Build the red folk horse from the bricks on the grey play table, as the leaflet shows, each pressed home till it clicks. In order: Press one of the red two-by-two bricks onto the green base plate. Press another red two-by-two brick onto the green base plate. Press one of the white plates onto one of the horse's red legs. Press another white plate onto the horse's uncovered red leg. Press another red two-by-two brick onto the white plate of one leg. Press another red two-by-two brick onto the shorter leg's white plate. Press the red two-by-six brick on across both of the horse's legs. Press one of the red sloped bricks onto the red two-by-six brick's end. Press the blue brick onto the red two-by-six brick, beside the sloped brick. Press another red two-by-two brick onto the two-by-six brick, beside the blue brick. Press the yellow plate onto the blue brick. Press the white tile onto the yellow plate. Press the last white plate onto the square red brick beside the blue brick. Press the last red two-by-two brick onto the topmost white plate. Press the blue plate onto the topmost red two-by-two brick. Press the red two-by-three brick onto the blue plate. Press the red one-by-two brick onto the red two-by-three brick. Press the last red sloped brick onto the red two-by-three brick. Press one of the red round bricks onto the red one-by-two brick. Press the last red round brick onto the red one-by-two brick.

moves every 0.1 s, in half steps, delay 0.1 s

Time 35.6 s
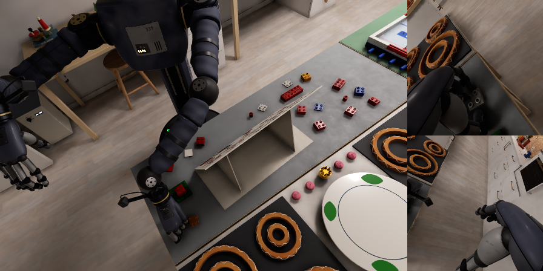C556 R371617317500600500530500404096t515488623i521606624m504606625r487607622l472604602e315611387 L437701292500600500457500590024t516481606i516427608m506456575r490460566l478460559e474631377

Lt501497500i501505500
Li501505500
Li501505500
Lt500497500i500505500
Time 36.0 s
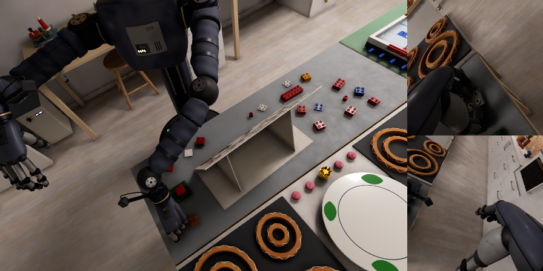C556 R371617317500600500530500404096t515488623i521606624m504606625r487607622l472604602e315611387 L437701292500600500457500590017t517477606i518433608m506456575r490460566l478460559e474631377

Lt500499499i500501499m500500499
Lt500497499i500503498m500500497r500500497l501500498
hold
Lt500496499i501504499m500500497r500500497l501500497
Lt500497499i501505499m500500497r500500497
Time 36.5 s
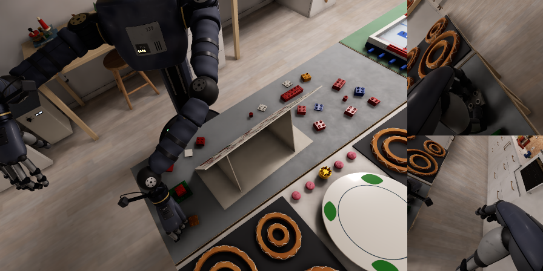C556 R371617317500600500530500404096t515488623i521606624m504606625r487607622l472604602e315611387 L437701292500600500457500590016t517475606i517433608m506456572r490460563l479460557e474631377

Lm500500497l500500498
Lm500500497r500500497l500500498
hold
Lm500500497r500499498l500499498
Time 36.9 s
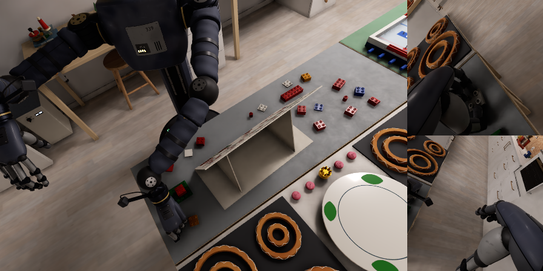C556 R371617317500600500530500404096t515488623i521606624m504606625r487607622l472604602e315611387 L437701292500600500457500590015t517475607i518433608m506456567r490460559l479460554e474630377

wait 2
L502500500m500499498r500499499l500499499
hold
L500494500
L500488500
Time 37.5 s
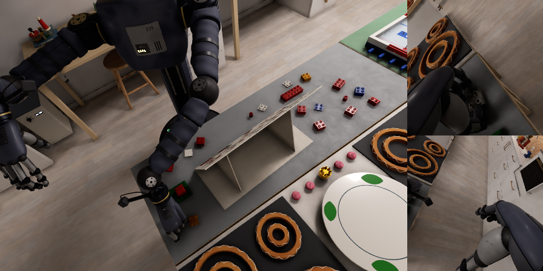C556 R371617317500600500530500404096t515488623i521606624m504606625r487607622l472604602e315611387 L437701292500600500457500590016t517475607i518433608m506455564r490458558l478459553e475630377

L500472502500498500500e509478495
L497458510500496500500
L483456541500494500500
L469462571500490500500
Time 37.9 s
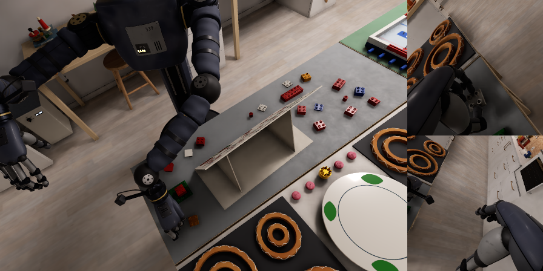C556 R371617317500600500530500404096t515488623i521606624m504606625r487607622l472604602e315611387 L435693296500600500454500589016t517475607i518433608m506455564r490458558l478458553e479625375

L467474581500488500500
L469490579500490500500e512490496
L476502558500492500500
L486506532
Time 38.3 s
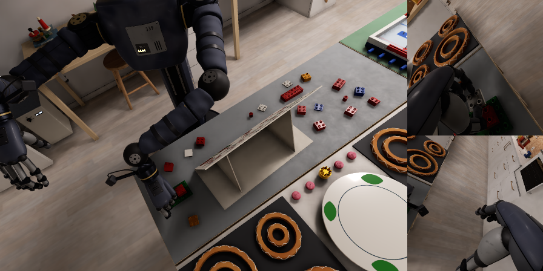C556 R371617317500600500530500404096t515488623i521606624m504606625r487607622l472604602e315611387 L429690312500600499448501585016t517475607i518433608m506455564r490458558l478458553e484623375

L494508515502498500500
L499506504
L500504500
L500502500
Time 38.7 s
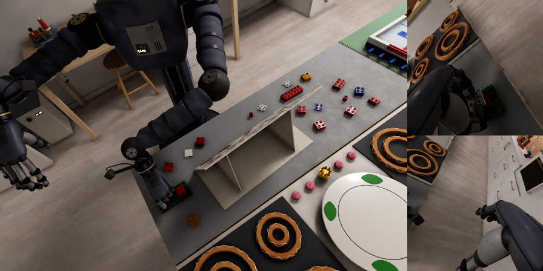C556 R371617317500600500530500404096t515488623i521606624m504606625r487607622l472604602e315611387 L428691314500600499447500585016t517475607i518433608m506455564r490458558l478458553e483624375

L500502500
hold
hold
hold
L500504502497500508500
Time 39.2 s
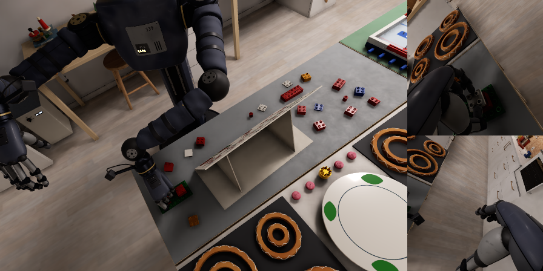C556 R371617317500600500530500404096t515488623i521606624m504606625r487607622l472604602e315611387 L428692314500600500447500585016t517475607i518433608m506455564r490458558l478458553e483624375

L500508502496498517500
L502508502496498517500
L502504500
L500504500499500504500
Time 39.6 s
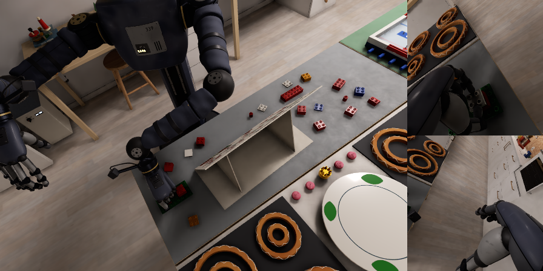C556 R371617317500600500530500404096t515488623i521606624m504606625r487607622l472604602e315611387 L428693314490599497446497584016t517475607i518433608m506455564r490458558l478458553e488626376

L498504500
L500506500
L502508500
L502508502
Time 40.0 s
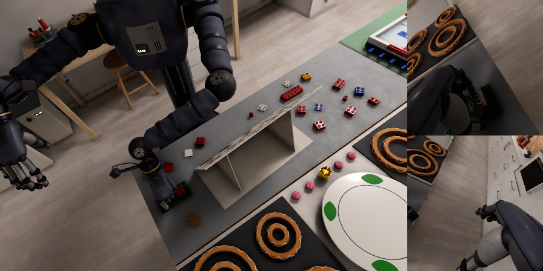C556 R371617317500600500530500404096t515488623i521606624m504606625r487607622l472604602e315611387 L428694314489599497446497584016t518475607i518433608m506455564r490458558l478458553e488626376

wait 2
L502504500t499499499i500503499
L502502500t500500501i500501500
Lt500502500i500498500
L500500502t500503500i500497500
L500498502t500505500i500495500
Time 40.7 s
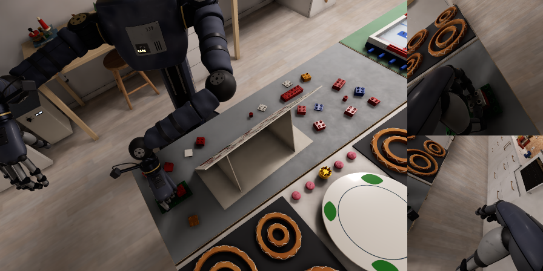C556 R371617317500600500530500404096t515488623i521606624m504606625r487607622l472604602e315611387 L428694314489599497446497584017t518476607i517432608m506455564r490458558l478458553e488626376

L500494502500500498500t499506500i499492500m500501502r500500502l500500501
L497484505m500501505r500500503l500502504
L489478512501500496500m500501507r500500504l500501503
L479486525504500487500i499499499m500500506r500500504l501502503
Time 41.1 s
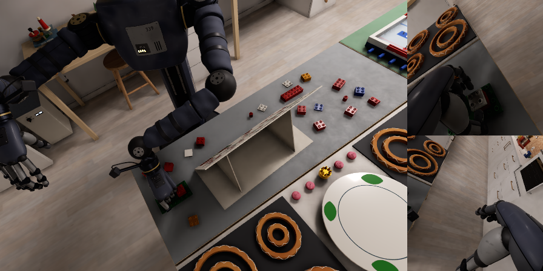C556 R371617317500600500530500404096t515488623i521606624m504606625r487607622l472604602e315611387 L428692314490599497446497584027t517482607i517424608m506456568r490459560l478460555e488625376

L470500534505500481500m500500505l501501503e453492494
L479516523504500487500e463500497
L493528507r500500502
L502532502502500500500l500500502
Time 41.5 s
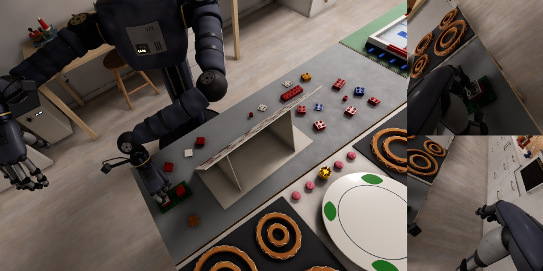C556 R371617317500600500530500404096t515488623i521606624m504606625r487607622l472604602e315611387 L423693319500600499446501584027t517483607i516424606m506457574r490459564l479461558e481625375

L503536504504500501500l500500501
L503534504i499499503r500501501
L501528504i499499505
L501508504506502501500i499499506
